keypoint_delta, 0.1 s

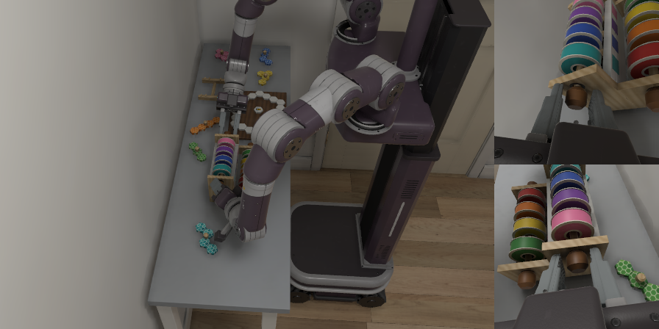R -63 1004 1019, -13 57 -81, -99 -12 8, 33. L -78 1006 803, -37 38 85, 66 75 -4, 33. Base. Camera 1106, 0 75 66, 100 0 0

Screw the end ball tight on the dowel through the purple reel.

R530512499432502506449456504 L472481500568517495539558499 B500500500
